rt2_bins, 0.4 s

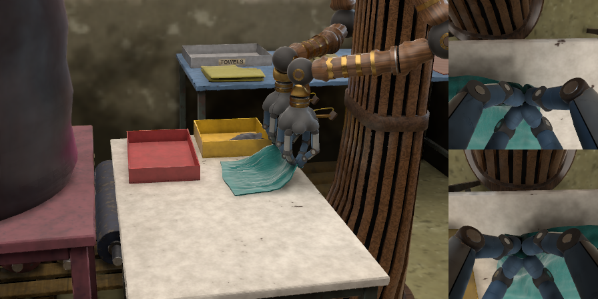R 233 33 86, 0 1 -100, 64 77 1, 11, tips 0 -18 174, 14 -2 172, -1 13 172, -13 0 172. L 217 206 87, 0 0 -100, -77 64 0, 9, tips 0 16 174, 13 1 173, -3 -12 173, -8 0 170. Base. Camera 603 2006 808, -8 -93 -35, -100 9 1

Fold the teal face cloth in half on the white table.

0 128 129 129 128 128 128 255 128 128 128 128 128 128 128 128 128 129 128 127 128 128 128 128 128 128 255 128 128 128 127 128 127 128 129 127 128 128 128 128 128 128
